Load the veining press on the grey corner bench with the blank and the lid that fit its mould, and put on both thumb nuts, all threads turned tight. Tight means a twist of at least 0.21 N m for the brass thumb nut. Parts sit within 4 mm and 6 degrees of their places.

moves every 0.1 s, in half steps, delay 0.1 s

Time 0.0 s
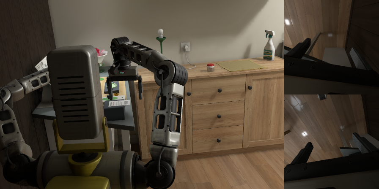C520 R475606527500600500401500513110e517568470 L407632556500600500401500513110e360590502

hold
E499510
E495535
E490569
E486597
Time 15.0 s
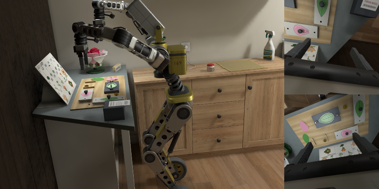C520 R430574717500600500506500400110e475535768 L414600645500600500506500400110e478558608

B500500554
R500500502 B500500543
L498500502 B500500531
B500500517
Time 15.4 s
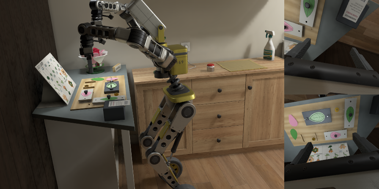C520 R429574702500600500521500402110e468535760 L425600628500600500521500402110e492558602

R499500504
L499500504
hold
hold
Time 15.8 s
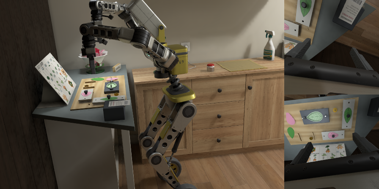C520 R429574701500600500522500403110e467535760 L426600627500600500522500403110e492558602

L500500498
hold
hold
R496516518500502500460e490506524 L507500485500490500460
R489532539500504500460e483514549 L514500466500480500460
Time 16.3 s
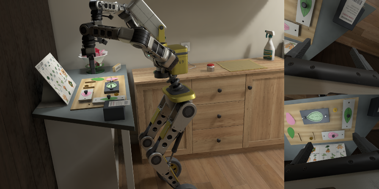C520 R429574701500600500522500403110e467536762 L426600627500600500523500403110e493558601

R481548563500506502462e482520570 L519500453500472500460
R478560577500508502500e481530584 L522500448500468500472
R478568587502510502500e481536590 L521500453500472500500
R475572591502510502500e479548592 L516500467500478500500
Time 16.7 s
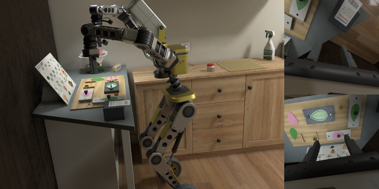C520 R425586715499600500517500402067e462542779 L430600617500600500543500410046e499559596

R475574593500510502500 L508500481
R475572593500510502500e491558584
R475572591502510502500e494562579
R475572591502508502500e502560572
